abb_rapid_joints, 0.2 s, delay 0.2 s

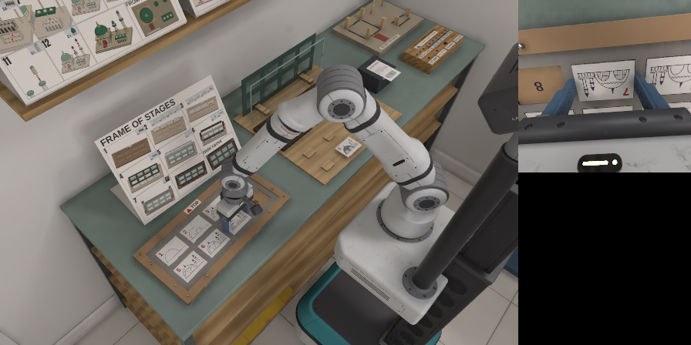R joints -41 37 111 0 32 37, 438 327 24, 0 0 -100, -8 100 0, 81. Torso joints 490. Base. Camera -80 797 1129, 42 -46 -78, -72 -69 2
MoveAbsJ [-40.9,36.5,110.9,-0.2,32.5,36.6], vmax, fine, tool0;
g_MoveTo 81.1;
Set_torso [489.8];
Set_base [0.0,0.0,0.0];

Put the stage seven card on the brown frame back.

MoveAbsJ [-40.9,36.3,110.9,-0.1,32.7,36.0], vmax, fine, tool0;
g_MoveTo 96.1;
Set_base [-0.1,0.0,0.0];
